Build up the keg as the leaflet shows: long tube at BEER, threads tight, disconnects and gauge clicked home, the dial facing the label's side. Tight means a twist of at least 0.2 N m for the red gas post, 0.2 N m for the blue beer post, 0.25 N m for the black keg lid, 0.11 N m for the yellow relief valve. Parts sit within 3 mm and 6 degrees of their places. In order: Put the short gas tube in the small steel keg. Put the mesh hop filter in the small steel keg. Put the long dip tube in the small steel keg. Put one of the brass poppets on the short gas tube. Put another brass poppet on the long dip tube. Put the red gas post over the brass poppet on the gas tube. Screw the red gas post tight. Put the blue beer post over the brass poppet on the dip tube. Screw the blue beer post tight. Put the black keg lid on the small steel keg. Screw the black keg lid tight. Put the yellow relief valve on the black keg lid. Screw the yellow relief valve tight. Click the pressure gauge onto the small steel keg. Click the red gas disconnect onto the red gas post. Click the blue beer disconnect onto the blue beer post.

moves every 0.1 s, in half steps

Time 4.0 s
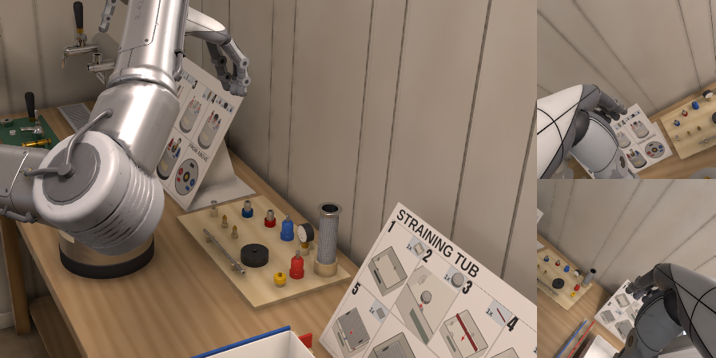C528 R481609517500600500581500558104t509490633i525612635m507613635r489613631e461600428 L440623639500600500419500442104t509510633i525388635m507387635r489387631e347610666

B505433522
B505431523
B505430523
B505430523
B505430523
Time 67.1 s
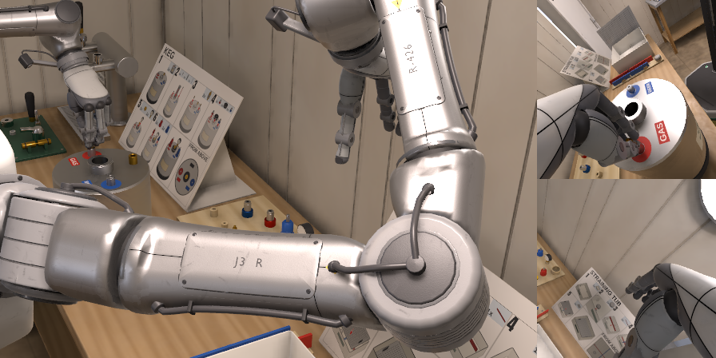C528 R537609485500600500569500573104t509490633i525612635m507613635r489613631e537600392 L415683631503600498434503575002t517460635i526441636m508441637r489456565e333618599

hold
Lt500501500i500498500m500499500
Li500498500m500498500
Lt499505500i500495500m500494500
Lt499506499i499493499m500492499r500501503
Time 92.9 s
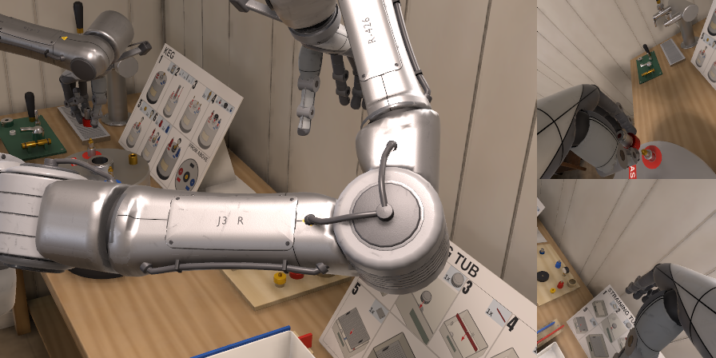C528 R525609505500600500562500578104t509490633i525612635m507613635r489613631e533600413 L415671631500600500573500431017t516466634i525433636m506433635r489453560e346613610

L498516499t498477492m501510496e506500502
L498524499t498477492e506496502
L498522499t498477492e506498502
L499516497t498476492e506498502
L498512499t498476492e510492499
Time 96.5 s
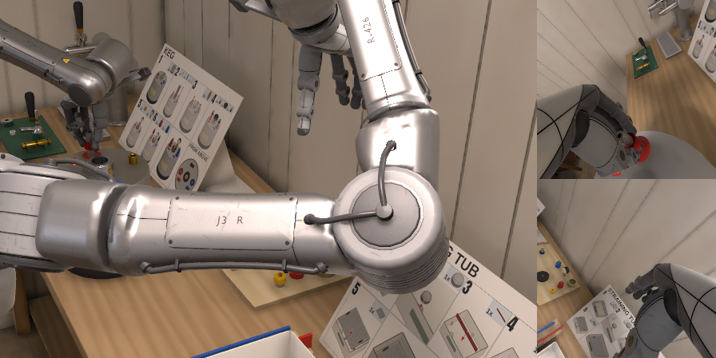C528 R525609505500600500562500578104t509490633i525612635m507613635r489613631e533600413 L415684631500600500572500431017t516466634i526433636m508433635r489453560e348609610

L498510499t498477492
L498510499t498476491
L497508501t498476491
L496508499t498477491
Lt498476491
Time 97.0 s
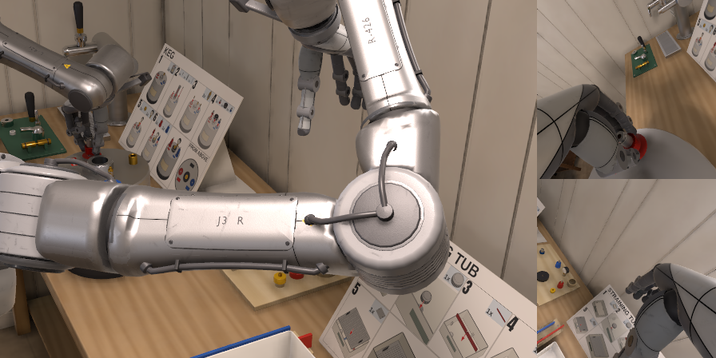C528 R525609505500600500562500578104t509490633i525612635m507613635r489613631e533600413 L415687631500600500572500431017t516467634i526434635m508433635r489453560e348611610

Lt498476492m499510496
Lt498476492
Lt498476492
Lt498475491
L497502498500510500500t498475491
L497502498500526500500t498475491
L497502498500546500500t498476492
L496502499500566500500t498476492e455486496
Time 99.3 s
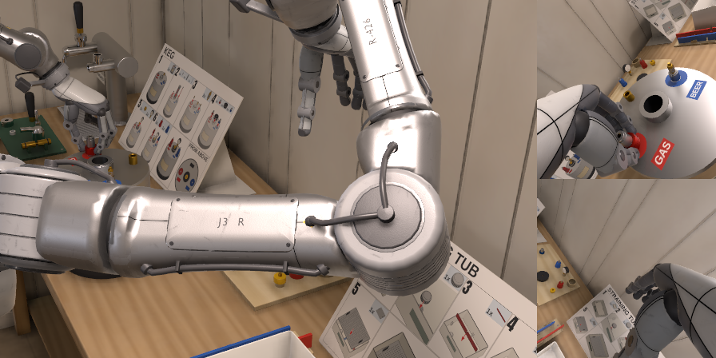C528 R525609505500600500562500578104t509490633i525612635m507613635r489613631e533600413 L415687631500600501400500509017t516466634i526433636m507433635r489453560e320593603

L494500498497586501500t497478492
L496500499497598501500t497478492
L496500499499608502500t497478492i498515495m499512495
L496498499499616502500t497478492e605544522
L497498498499616502500t497478492
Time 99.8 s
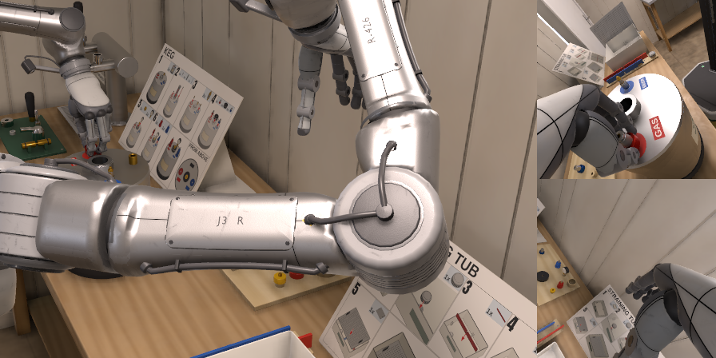C528 R525609506500600500562500578104t509490633i525612635m507613635r489613631e533600414 L415687631501600501444500583017t516466634i526433635m506432635r489453560e335608608

L497498498499580502500t497478492m500512495
L497498498501534503500t497478492
L494498498t497477492i497513495m500511495
Lt497477492
L497498498500500500500t497477492
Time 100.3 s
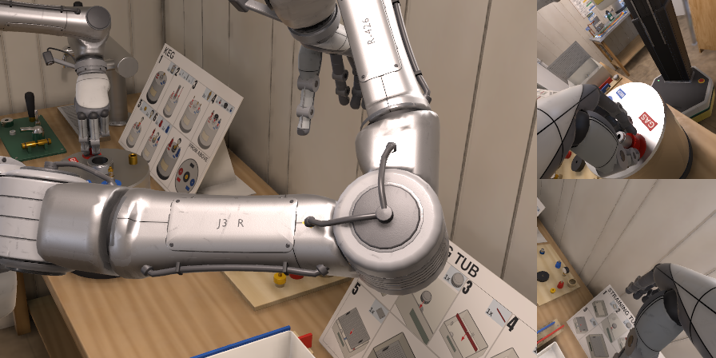C528 R524609505500600500562500578104t509490633i525612635m507613635r489613631e533600414 L415687631501600500477500597017t516467634i526434635m506433635r489453560e344611609

Lt497477492
Lt497477492
Lt497476492m500510496
Lt497476492
Lt497476492
Lt497476492
Lt497476491
Lt497476491
Lt498487496i499507498m500506498
L496498499500498500500t500499500i500501500m500501500
L496498499499488502500t500501500i500499500m500499500
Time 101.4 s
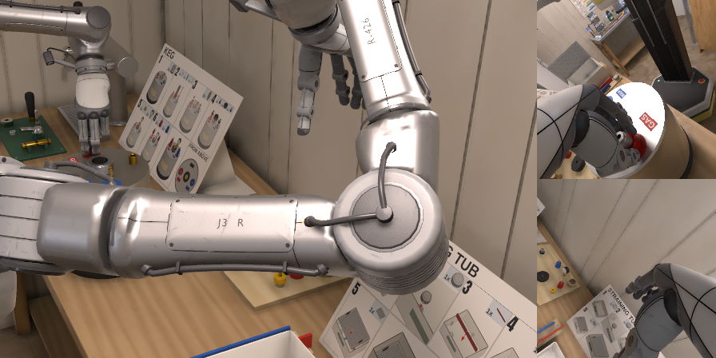C528 R525609506500600500562500578104t509490633i525612635m507613635r489613631e533600414 L415687631501600500477500597018t516467634i526433636m506433635r489453560e344611609

L496500499499470502500
L496500499500446500500t500501500i500499500m500499500
L496500499501418498500e430478489
L496498499501400498500t499504500i500496500m500496500
L497496498501392498500i499494500m500496499r500502505
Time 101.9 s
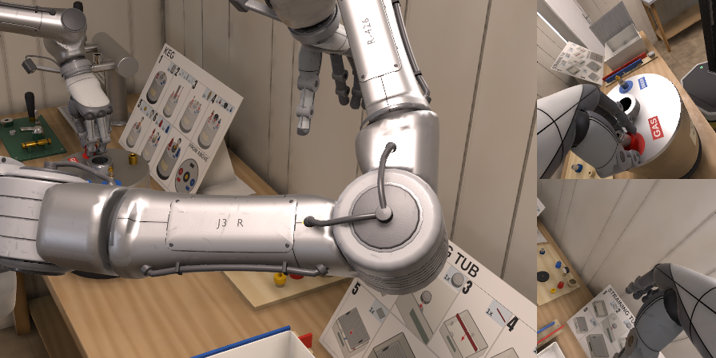C528 R524609506500600500562500578104t509490633i525612635m507613635r489613631e533600414 L414687631499600500428499570024t515470634i526431636m506429636r489453560e330607607

L497498498501398498500t500503500i499493499m500496499r500501506e432452476
L498498499502412497500i500497500r500501506
L501496498502424497500m501500500r501501506
L501496498502430497500i500501500m500501500e490448486
L501496496501440496500m500501500r500501504e492466490
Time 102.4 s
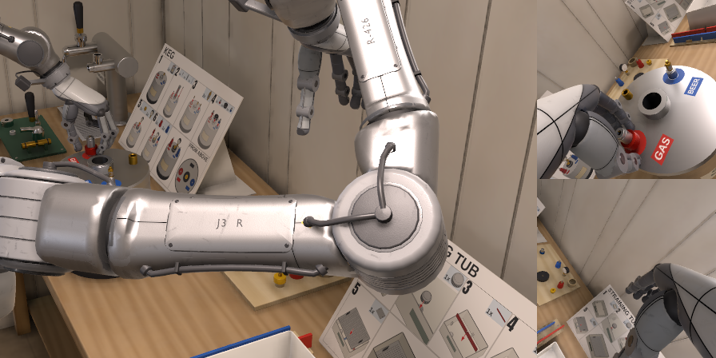C528 R524609506500600500562500578104t509490633i525612635m507613635r489613631e533601414 L414687632498600500400498499031t515473634i526425635m507426635r489456569e319594602

L501496491501448496500i500501500r500501502e476508493
L500500493499448497500
L499500494501444498500
L499500497501426498500
L501498498502406497500
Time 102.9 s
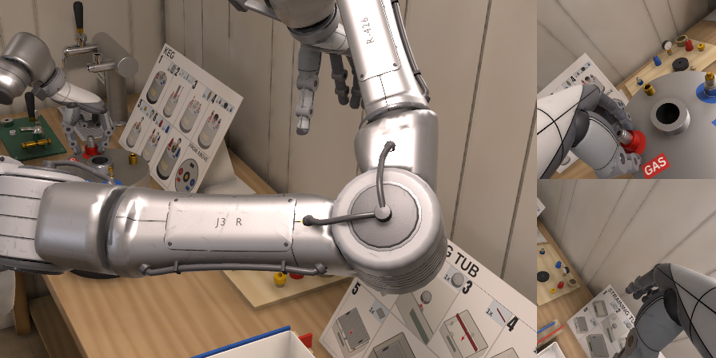C528 R524609506500600500562500578104t509490633i525612635m507613635r489613631e533600414 L414687631498600499414498449031t515473634i526426636m507426635r489457571e313600601

L504498498504396498500e529542517
L504498498503394499500
L504498498503392499500
L502498497502392501500e591524530
L502498497501392503500
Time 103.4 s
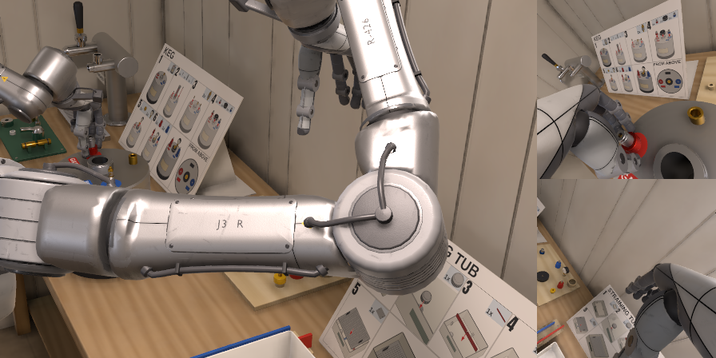C528 R524609506500600500562500578104t509490633i525612635m507613635r489613631e533601414 L414687631501600499493499400031t515473634i526426635m507426635r489457571e326609606

L502498497501398503500
L499498497501434503500e566512513
hold
L497498498501496503500
hold
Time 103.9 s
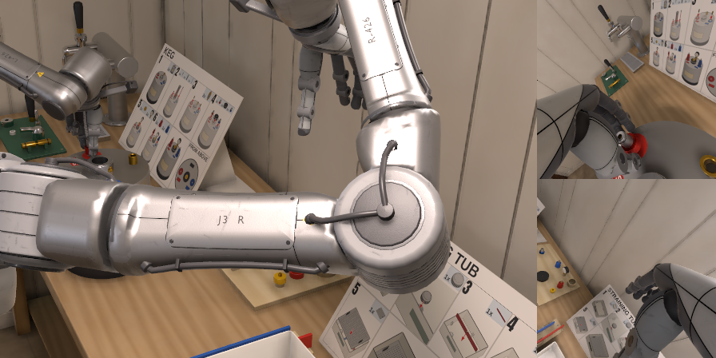C528 R525609505500600500562500578104t509490633i525612635m507613635r489613631e533600413 L415687631501600500541500409031t515473634i526426635m507426635r489457571e338612609

Lt500498500i500502500m500501500
Lt501495500i500505500m500505500
L499500497500502500500i500505500m500508500
L499498497500504500500t501495500i500506500m500505500
Lt501496500i500506500m500505500
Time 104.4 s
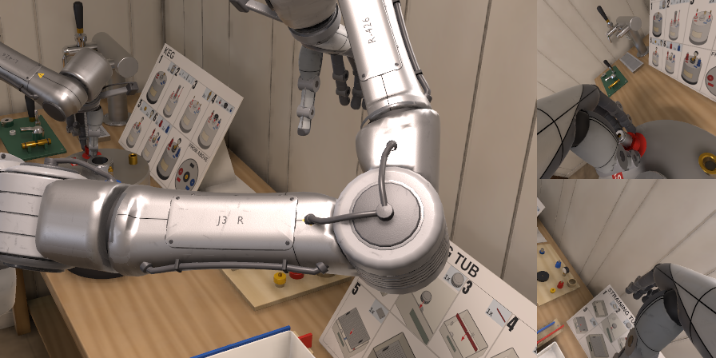C528 R525609506500600500562500578104t509490633i525612635m507613635r489613631e533600413 L415687631500600500540500408022t515469634i526431636m507431635r489457571e339612609

L498498499500506500500t500496499i499503499m500502499
L498500499500512500500t501487496i498506497m500506497r500500497
L497500498500528500500t501483494i498508496m500507496
L497498498500550500500t501484495i499508497r500500497
L497498498500580500500t501484495i499509497m500508497r500500497e434482487
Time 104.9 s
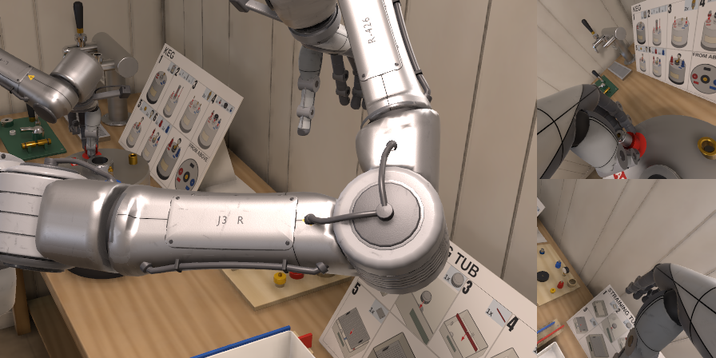C528 R525609506500600500562500578104t509490633i525612635m507613635r489613631e533600413 L415687631499600500519500402018t516466634i526432635m507432635r489457569e334611608

L496498499498606499500t501482495i499511498m500509497r500500497
L497498498499620497500t501480493i498511497m499510496r500500497
L495498497499620497500t502478492i498512496m499511495r500499497
L495498497499614497500t502478493i498513496r500499497e446466476
L495498497499606497500t501479493i498513496r500499497
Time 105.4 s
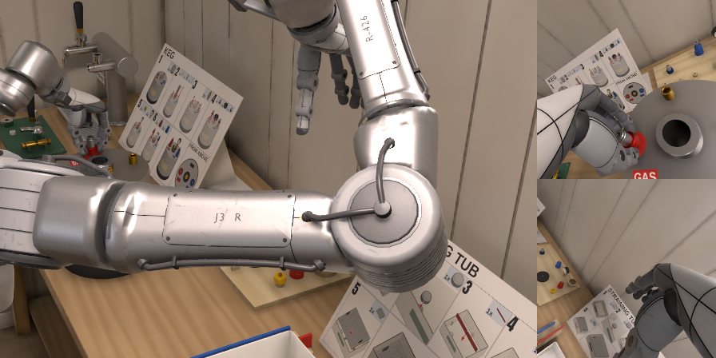C528 R524609506500600500562500578104t509490633i525612635m507613635r489613631e533599413 L414687631498600500427499431017t516465633i526432635m506432635r489456564e314604602

L497498498499590497500t501479493m500512496r500499497
L497498498499568497500t501480493
L497498498498554499500t501479493r500499499
L496498499500550500500t501479493m500512495r500498499e543458507
L497498501500550500500t501479493e528496509
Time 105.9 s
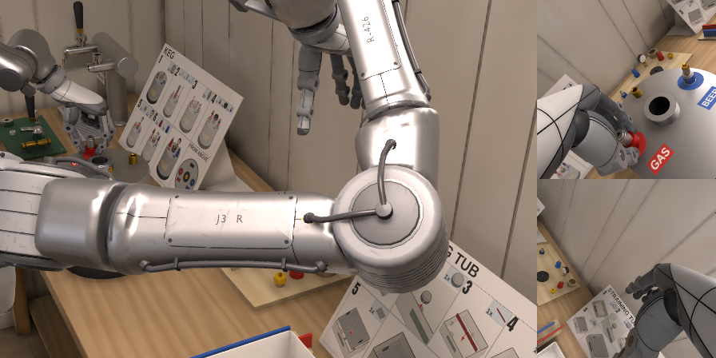C528 R524609506500600500562500578104t509490633i525612635m507613635r489613631e533599413 L414687631500600500401500483017t516465634i526432636m506432635r489455561e318592602

L498498499499558502500t501480493i497514495e511544512
L497498498498570503500t501479492e513568516
L497498498499578502500t501479492
L497498498499590502500t501479493
L497498498499608502500t500479493
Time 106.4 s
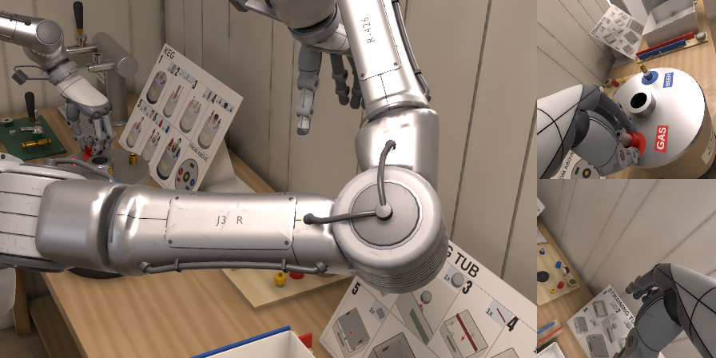C528 R524609506500600500562500578104t509490633i525612635m507613635r489613631e533600413 L415687631500600501413500550017t516465634i526432635m506433635r489453560e323605605

L497498498499618502500t500480493e608546526
L497498498499620502500t500479493i498513496
L497498498498586503500t500479492
L497498498499540504500t500478492
Lt500478492i498512496
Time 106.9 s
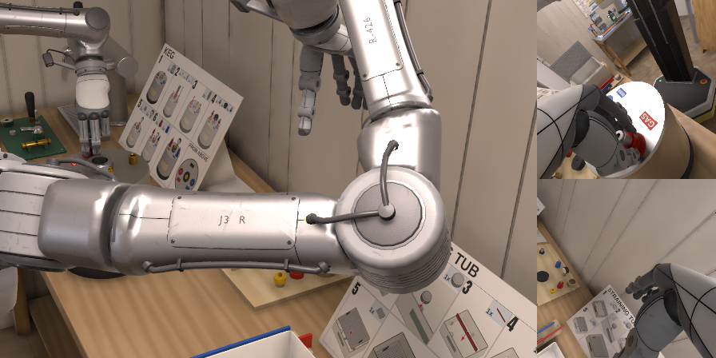C528 R525609506500600500562500578104t509490633i525612635m507613635r489613631e533600413 L415687631501600499477501597017t516466634i526433635m506433635r489453560e343613609

Lt500478492
L497498498500500500500t500478492
Lt500477492i498511496
Lt500477492
Lt500477492m500510496
Lt500477492
L497498498500500500500t500477492
Lt500477492
Lt500477492
Lt499478492
Lt499486496i499507498m500506498
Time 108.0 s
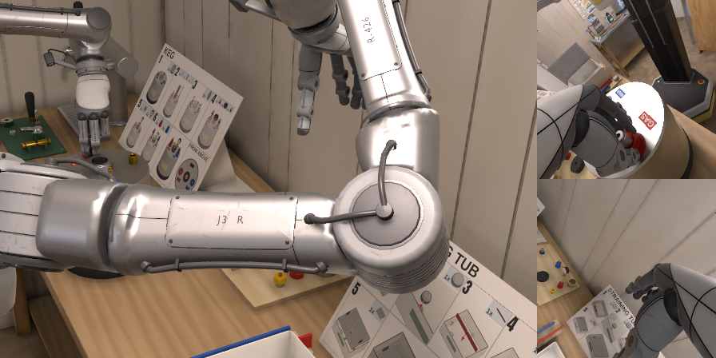C528 R524609506500600500562500578104t509490633i525612635m507613635r489613631e533600413 L415687631501600499478501597017t516467634i526433635m506434635r489453560e344613609

L497498498502496501500t500498500i500501500m500501500
L494498498502488501500t500501500i500499500m500499500
L494498498502470501500
L496498499502448501500i500499500m500499500
L496498499500420500500t500500499i500499500e435484493
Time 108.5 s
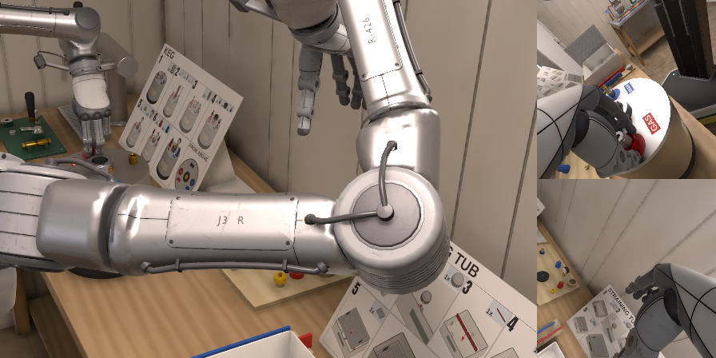C528 R525609506500600500562500578104t509490633i525612635m507613635r489613631e533600413 L415687631499600500452499588022t515469634i526431636m506431636r489453560e339612609

L496498499501400498500t500503500i500495500m500496500
L496498499501390498500t499504500e414458478
L497498498501396498500t500503500i500497500m500496499
L497496498501412496500t500501500m500499499
L499496497502424497500r500501503e468456483
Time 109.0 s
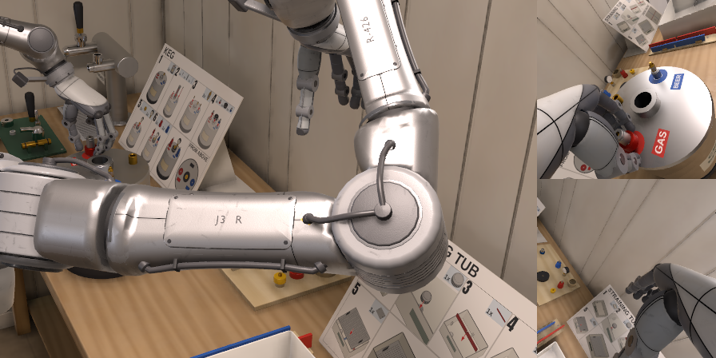C528 R524609505500600500562500578104t509490633i525612635m507613635r489613631e533600413 L414687631498600500402498520029t515472634i526427635m506427635r489453560e319602604

L501498498502430497500i500499500r500503506
L502496497502438497500r500503507e492460490
L500496493501444496500m501500501
L500496493501446496500r500500504
L499500494501438498500r500500503
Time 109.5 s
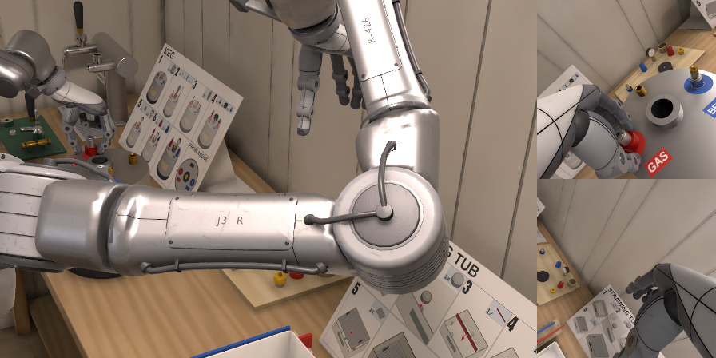C528 R524609505500600500562500578104t509490633i525612635m507613635r489613631e533600414 L414687631498600500406498467030t515472634i526426635m507427636r489456569e314597601

L499498497501420498500r500500503
L502498497502404497500
L504496498502396497500e529542517
L504496498504392498500
L504496498503392499500e579526529
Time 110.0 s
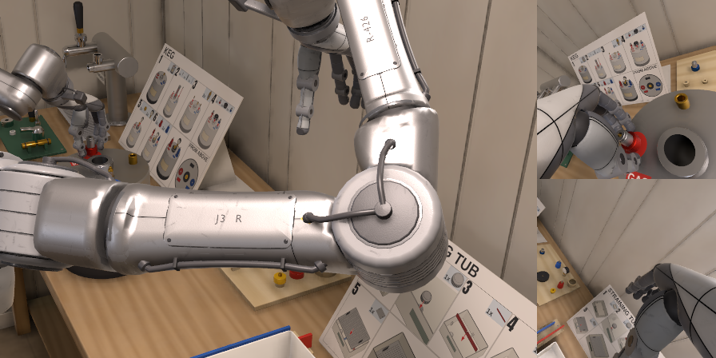C528 R524609506500600500562500578104t509490633i525612635m507613635r489613631e533599413 L414687631500600499457499410030t515472634i526426635m507427636r489456571e318608604

L502500497502392501500
L502498497502392501500
L502498497501400503500e598524520
L502496497501440503500
L499496497502478504500
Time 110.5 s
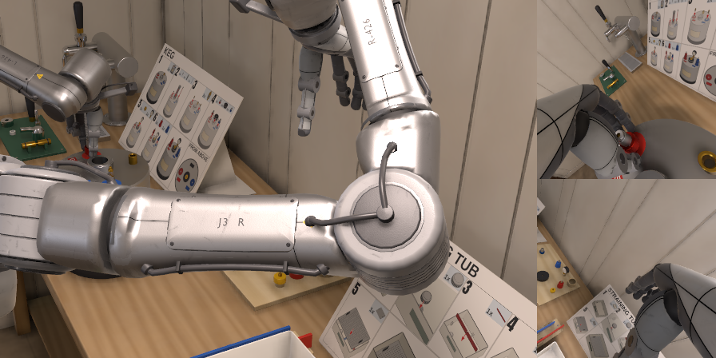C528 R525609506500600500562500578104t509490633i525612635m507613635r489613631e533600414 L415687631501600500540500408030t515472634i526426635m507427636r489456571e338614609

hold
L497498498
Lt500499500i500502500m500503500
Lt501495500i500505500m500506500
L497500501498502499500t501492501i500505500
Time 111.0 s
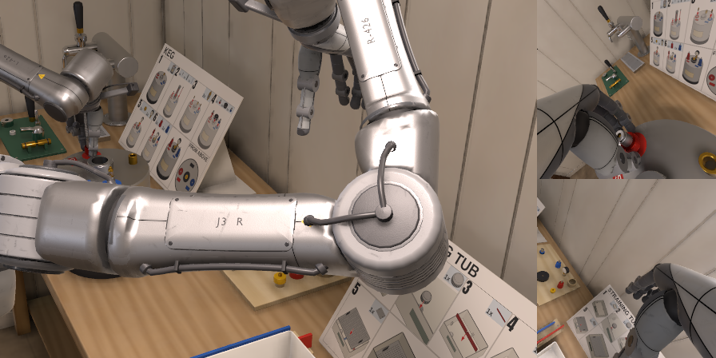C528 R525609505500600500562500578104t509490633i525612635m507613635r489613631e533600414 L415687631499600500540500408024t515470634i526429636m507431636r489456571e339614609

Lt501496501i500505500m500506500
L496498499501504498500t500501500i500505500m500501500
L498498499500506500500t501493498i499503499m500503498
L498498499500512500500t502483495i499506498m500507497r500500498
L498498499500530500500t503476492i498509496m499510495r500500497
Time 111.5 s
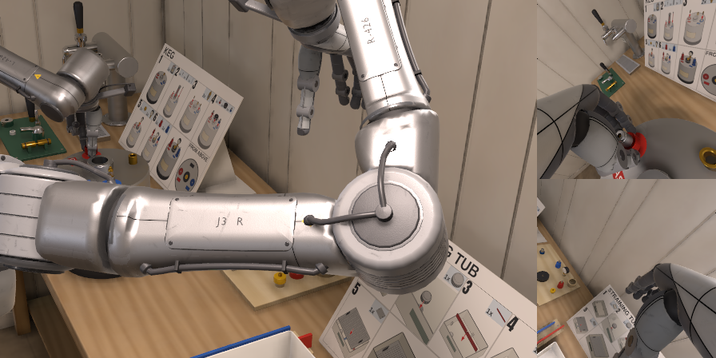C528 R524609506500600500562500578104t509490633i525612635m507613635r489613631e533600414 L415687631500600500535500406019t516468634i526432636m507433635r489456570e337613609

L497498498501554498500t502481495i499508498m499508497r500500497
L497498498501584498500t502482495i499509498m500508497r500500497e428478485
L496498499500608500500t502480494i498510497m500509497r500500497
L496498499500620500500t502478492i498512496m500510496r500500497
L497500498499620497500t502476491i498513495m500512495r500499497
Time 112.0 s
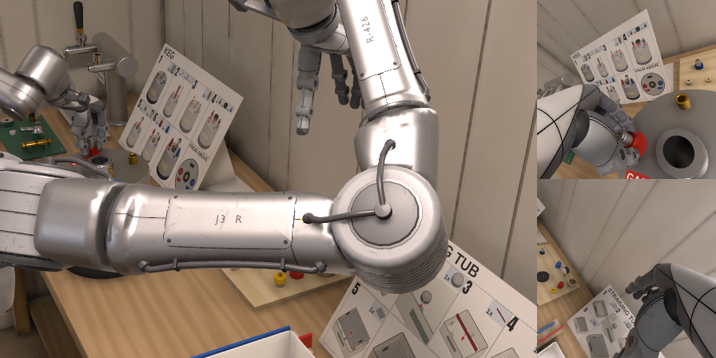C528 R524609505500600500562500578104t509490633i525612635m507613635r489613631e533599413 L414687631498600500450499413017t516466634i526432636m506433635r489456565e319608604

L497498498499614497500t502476491r500499497e446462476
L495498497498606499500t502477492r500499497
L497498498497588498500t502477492i497513496r500499497
L498498496498568496500t502478492e525446502
L498498496499554497500t502478492r500499499
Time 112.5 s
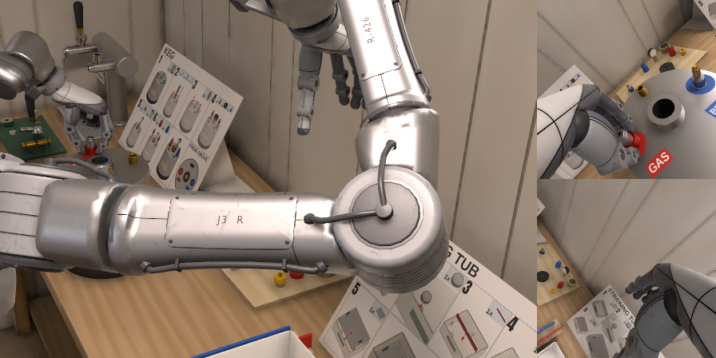C528 R525609506500600500562500578104t509490633i525612635m507613635r489613631e533600414 L414687631500600500403500475017t516465634i527431635m507433635r489454561e314597601

L497498498500548500500t502478492e542464509
L497498498501550503500t502478492e525504509
L497498498501560503500t501478492i497514495e508552513
L495498497499572502500t501478492e511576517
L495498497497578501500t501478492
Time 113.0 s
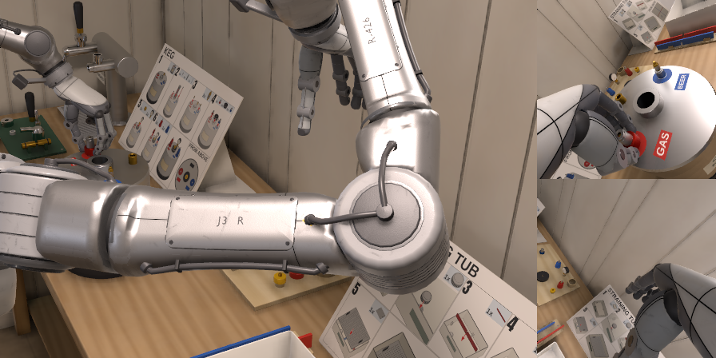C528 R525609506500600500562500578104t509490633i525612635m507613635r489613631e533600413 L414687631500600501404500529017t516465634i526431635m507433635r489454561e319601603

L495498497497592501500t501478492
L498498496499608502500t501478492
L499498497499620502500t501478492e613546525
L499498497499618502500t501477492i498513496
L499498497501582503500t501477492
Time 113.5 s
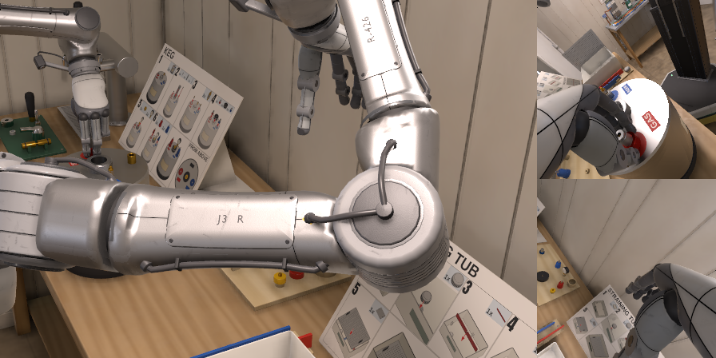C528 R525609506500600500562500578104t509490633i525612635m507613635r489613631e533599413 L414687631501600500462501592017t516466634i526432635m507434635r489454561e339613609

L498498496501536503500t501477492m499511495
Lt501476492
Lt502476491
L497498498500500500500t502476491
Lt502476491
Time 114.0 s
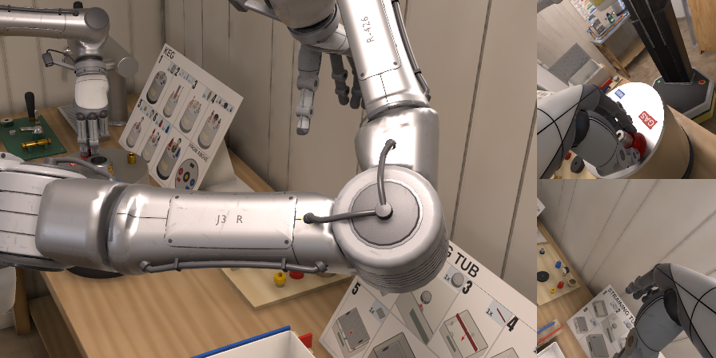C528 R524609506500600500562500578104t509490633i525612635m507613635r489613631e533599413 L414687631501600498478502597017t516467634i526433635m506434635r489454561e343614609

Lt501476491
Lt501476492
Lt501477492i498511496m500509496
L499498497502498501500t500489497i499505498m500504498
L499498497503496502500t500500499i500499500m500501500
L498498499503484502500t500501500m500499500
L498498499503466502500i500499500
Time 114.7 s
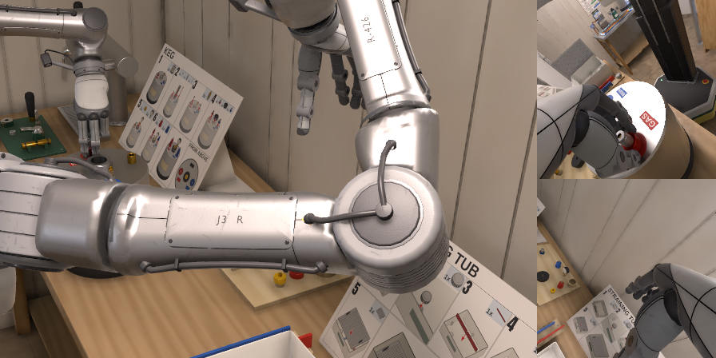C528 R524609506500600500562500578104t509490633i525612635m507613635r489613631e533600413 L414687631500600500470500595021t515469634i526431635m506433635r489454561e342614609

L498498499502438501500t500499500i500499500m500499500
L497498498500412500500t500500499i500498500m500498500e426478489
L494498498501396498500t500503499i500495500m500494500r500500501
L494498498501392498500t499504500m500494500r500502505
L497498498501400498500i499497500r500501506e433454477
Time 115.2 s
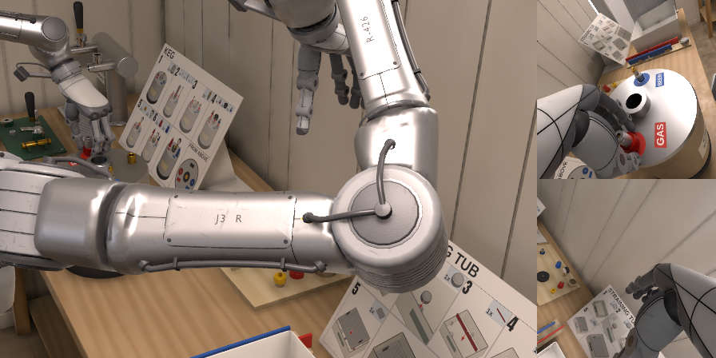C528 R524608505500600500562500578104t509490633i525612635m507613635r489613631e533599413 L414688631498600500410499543029t515473634i526427635m506428635r489455563e323608606

L499496497502414497500t500501500r500501506
L501496498502426497500t500499500m501499500r500501506e474452485
L499498497502432497500
L501496496502438497500r500501503
L500496493502442497500e478508493
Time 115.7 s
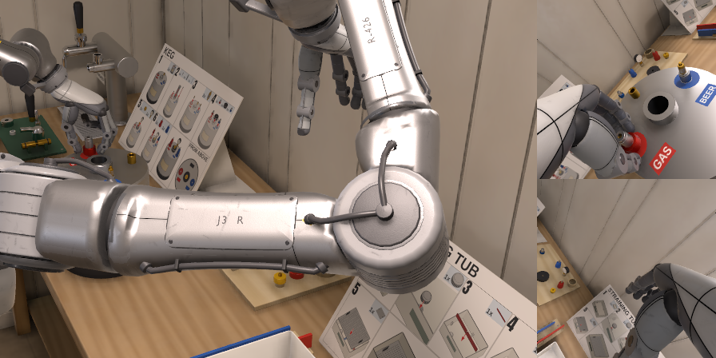C528 R525609506500600500562500578104t509490633i525612635m507613635r489613631e533600414 L414687631498600500402498481030t515473634i525426635m507426635r489457571e315597602

L500498493502440497500
L499500494501428498500
L501500496501410498500
L504498498502398497500e524546514
L504496498504394498500
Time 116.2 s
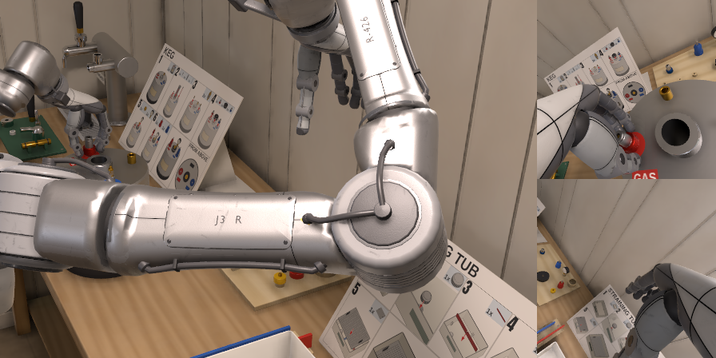C528 R524609506500600500562500578104t509490633i525612635m507613635r489613631e533600413 L414688631500600499442499419030t515472634i525426635m507426635r489457571e313607602

L504496498503392499500
L502498497503390499500e589530528
L502498497502392501500
L503496499502394501500
L502496497502424504500e578520513
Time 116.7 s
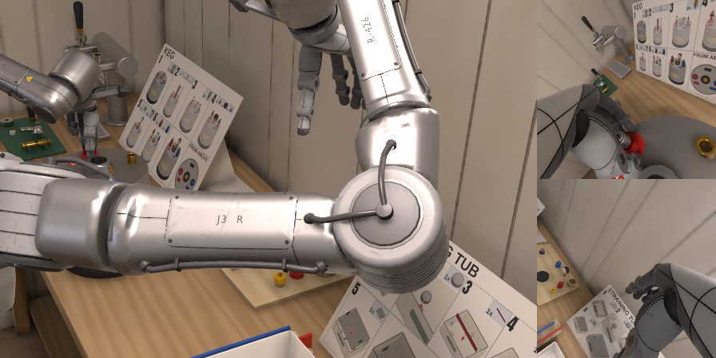C528 R525609506500600500562500578104t509490633i525612635m507613635r489613631e533599413 L415688631502600499533499406030t515472634i525426635m507426635r489457571e333615608

L501496496502466504500
hold
hold
L494498501m500501500
L492498502t501496500i500503500m500504500
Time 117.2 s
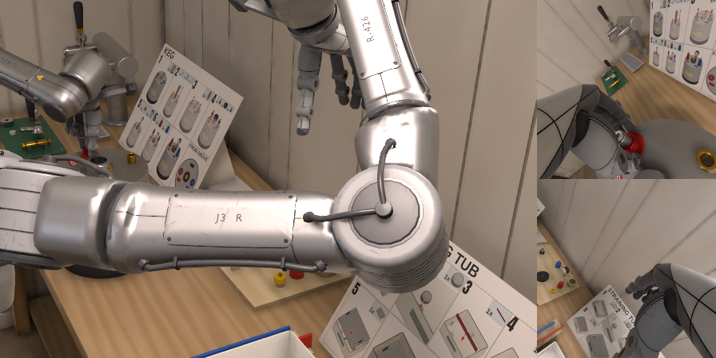C528 R524609505500600500562500578104t509490633i525612635m507613635r489613631e533599413 L414687631500600500540500408030t515472634i525426635m507427635r489457571e337616609

L493500500500502500500t501493500i500507500m500505500
L496498499500504500500i500510500m500505500
L497498498500506500500t500501500i500504500m500505500
L498498499500510500500i500499500m500505500
L498500499500528500500t501491498i499504499m499503499r500500499
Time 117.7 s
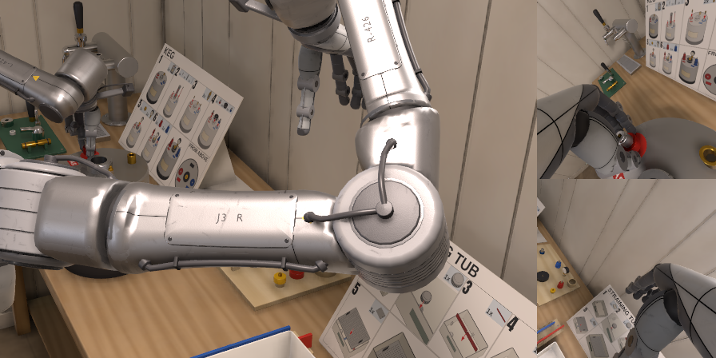C528 R525609505500600500562500578104t509490633i525612635m507613635r489613631e533599413 L414687631500600500536500407022t515470634i526432636m507433636r489457571e336616609

L498500499500550500500t502482495i499509497m499506496r500500497
L497498498498582499500t501485496i499508498m500505497e430478482
L497498498498606499500t501484495i499508497m500506497r500500497
L497498498499620497500t501483495i498509497r500500497e405470470
L495498497499622497500t501481494i498511496m500508497r500500497
